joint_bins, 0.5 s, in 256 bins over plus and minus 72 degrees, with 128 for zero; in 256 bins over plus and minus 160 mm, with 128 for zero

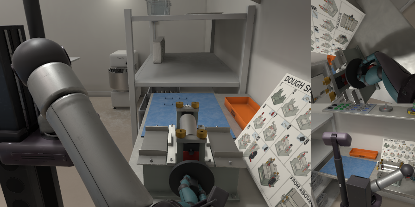R joints 64 60 19 66 35 89 10, 487 -266 86, -1 100 0, 58 0 -81, 19, tips 15 29 124, 22 63 126, 6 62 125, -10 43 56, -22 42 51. Torso joints 574. Base. Camera 450 -696 439, -9 94 -34, 100 8 -2

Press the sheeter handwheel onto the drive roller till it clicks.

128 126 129 133 129 125 127 10 128 128 128 128 128 128 128 128 128 128 128 128 128 128 128 128 128 128 128
